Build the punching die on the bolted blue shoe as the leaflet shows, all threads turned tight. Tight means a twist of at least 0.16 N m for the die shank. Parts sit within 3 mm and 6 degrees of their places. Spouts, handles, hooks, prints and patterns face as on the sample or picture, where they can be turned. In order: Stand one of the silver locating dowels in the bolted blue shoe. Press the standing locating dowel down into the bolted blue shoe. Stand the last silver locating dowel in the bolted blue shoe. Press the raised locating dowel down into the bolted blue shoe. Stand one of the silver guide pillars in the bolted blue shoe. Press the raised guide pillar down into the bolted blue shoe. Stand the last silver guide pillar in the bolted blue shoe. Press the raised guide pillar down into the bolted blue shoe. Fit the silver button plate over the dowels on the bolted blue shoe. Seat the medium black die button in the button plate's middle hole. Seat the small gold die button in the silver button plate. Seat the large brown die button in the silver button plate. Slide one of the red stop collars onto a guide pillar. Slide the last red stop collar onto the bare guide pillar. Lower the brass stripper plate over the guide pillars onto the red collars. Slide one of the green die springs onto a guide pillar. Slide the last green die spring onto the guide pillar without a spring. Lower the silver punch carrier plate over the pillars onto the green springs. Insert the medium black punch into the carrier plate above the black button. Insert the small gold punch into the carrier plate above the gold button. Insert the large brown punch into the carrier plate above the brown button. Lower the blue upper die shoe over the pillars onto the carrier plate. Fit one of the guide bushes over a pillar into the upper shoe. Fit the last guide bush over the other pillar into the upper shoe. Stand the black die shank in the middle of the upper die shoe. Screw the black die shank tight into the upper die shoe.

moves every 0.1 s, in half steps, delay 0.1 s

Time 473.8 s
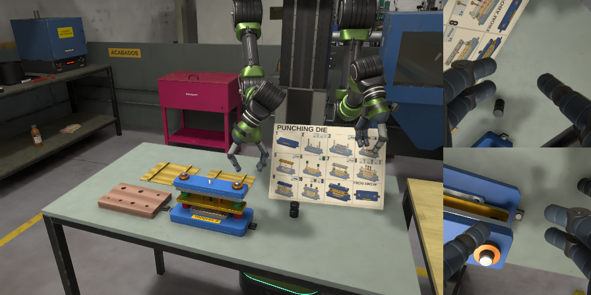C524 R523617484506600500600494508049t500467645i512532647m488533646e531577570 L614602490500600500527500404037t500527646i512473647m488473647e623601573

R628546499500474500500
R621558498500474500500
R610570499498476501500
R588576500498478501500
R566578502497482499500
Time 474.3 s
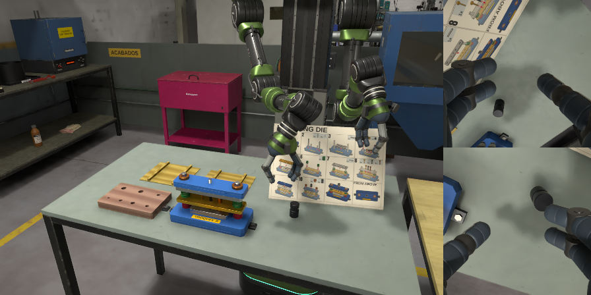C524 R549627483504600502597495526049t500467645i512533647m488533646e542575571 L615602490500600500527500404037t500527646i512473647m488473647e623601572

R539570502499486498500
R520556503
R508534503
hold
hold
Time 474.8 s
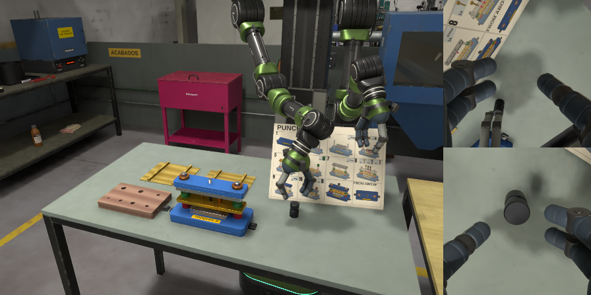C524 R558641483504600502594495534049t500467645i512533647m488533646e546573570 L614602490500600500527500404037t500527646i512473647m488473647e623601572

hold
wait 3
R495498503
hold
hold
hold
